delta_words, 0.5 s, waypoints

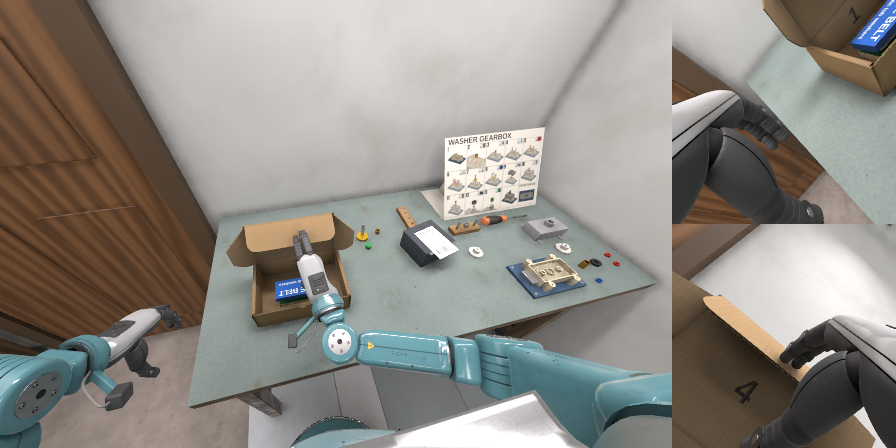R -83 461 347, -31 46 83, -16 -89 43, 87, tips 16 -5 124, 21 94 126, 4 99 125. L -341 496 152, 0 100 0, 5 0 -100, 73, tips 15 -3 124, 21 -90 125, 4 -91 125. Base. Head -12 45. Camera 628, 0 71 71, 100 0 0

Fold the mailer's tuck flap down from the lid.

R right 30 up 30 near 40 tipnear 10 ccw 2 tipright 4 close 9t500509500i500503500m500493500 L right 5 up 10 away 35 tipaway 0 close 9t500496500i500503500m501502500 B500500500 E499500
